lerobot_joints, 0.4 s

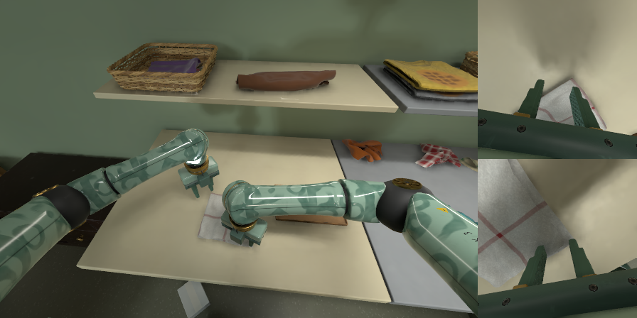R joints 70 9 -99 98 94 -101 147, 352 13 850, 2 -4 -100, -39 -92 3, 36. L joints 56 29 -62 89 95 -115 -54, 488 163 877, 0 -1 -100, 61 -79 1, 41. Torso joints 369. Base. Head 6 46. Camera 136 8 1407, 69 7 -72, 10 -99 0
{"right_j1.pos": 70.2, "right_j2.pos": 9.2, "right_j3.pos": -98.5, "right_j4.pos": 98.1, "right_j5.pos": 93.7, "right_j6.pos": -101.5, "right_j7.pos": 147.2, "right_grip.pos": 33, "left_j1.pos": 55.9, "left_j2.pos": 29.2, "left_j3.pos": -61.9, "left_j4.pos": 89.3, "left_j5.pos": 94.5, "left_j6.pos": -115.4, "left_j7.pos": -53.8, "left_grip.pos": 37, "t1.pos": 369.0, "forward.pos": 0.0, "left.pos": 0.0, "turn_left.pos": 0.0, "pan.pos": 5.8, "tilt.pos": 45.8}

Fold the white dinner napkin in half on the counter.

{"right_j1.pos": 70.7, "right_j2.pos": 8.0, "right_j3.pos": -99.2, "right_j4.pos": 96.8, "right_j5.pos": 95.3, "right_j6.pos": -102.5, "right_j7.pos": 149.6, "right_grip.pos": 35, "left_j1.pos": 55.5, "left_j2.pos": 27.5, "left_j3.pos": -62.1, "left_j4.pos": 88.0, "left_j5.pos": 92.8, "left_j6.pos": -114.7, "left_j7.pos": -69.8, "left_grip.pos": 40, "t1.pos": 368.9, "forward.pos": 0.0, "left.pos": 0.0, "turn_left.pos": 0.0, "pan.pos": 5.8, "tilt.pos": 45.9}
